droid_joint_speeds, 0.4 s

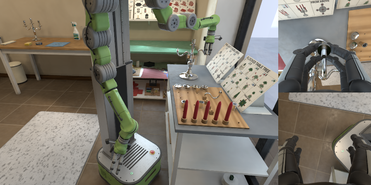R joints 3 -19 16 45 137 65 39, 171 -288 571, -20 -34 -92, -75 66 -8, 126, tips 18 -74 147, 18 74 147, -18 74 147, -18 -74 147. L joints 76 36 42 14 37 -113 78, 223 758 970, 1 -1 -100, 45 -89 1, 5, tips 19 10 146, 18 -11 146, -18 -11 146, -18 11 146. Torso joints 798. Base. Camera 701 -674 1379, -57 66 -49, 76 65 -1

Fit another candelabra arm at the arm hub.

[0.01, 0.00, 0.00, 0.00, 0.00, -0.01, 0.00, 0.00, 0.000, 0.000, 0.000, 0.000, 0.000, 0.000, 0.000, 0.000, 0.000, 0.000, 0.000, 0.000, 0.07, 0.29, -0.29, -0.06, -0.05, 0.10, -0.14, 1.00, 0.000, 0.000, 0.000, 0.000, 0.000, 0.000, 0.000, 0.001, -0.004, 0.000, 0.000, 0.000, 0.000, 0.000, 0.000, 0.000]
